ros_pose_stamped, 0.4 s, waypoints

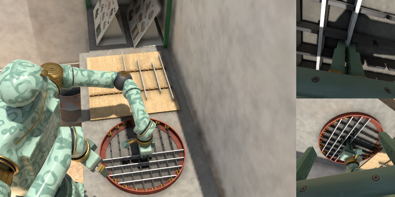R 370 -129 311, 10 26 -96, -89 45 3, 110. L 505 109 24, 0 0 -100, -34 94 0, 5. Base. Camera 612 -595 1176, -9 67 -74, 98 17 3
right_pose: {position: {x: 0.3699, y: -0.1292, z: 0.3111}, orientation: {x: -0.518, y: 0.844, z: 0.087, w: 0.110}}
right_gripper: {position: 0.1100}
left_pose: {position: {x: 0.5049, y: 0.1086, z: 0.0244}, orientation: {x: 0.171, y: -0.985, z: 0.001, w: 0.001}}
left_gripper: {position: 0.0048}
base: {forward: 0.0000, left: 0.0000, turn_left: 0.000}

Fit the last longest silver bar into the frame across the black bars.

right_pose: {position: {x: 0.3696, y: -0.1291, z: 0.3112}, orientation: {x: -0.518, y: 0.844, z: 0.087, w: 0.110}}
left_pose: {position: {x: 0.5044, y: 0.1088, z: 0.0266}, orientation: {x: 0.172, y: -0.985, z: 0.001, w: 0.002}}
left_gripper: {position: 0.0199}
base: {forward: -0.0001, left: 0.0000, turn_left: 0.000}
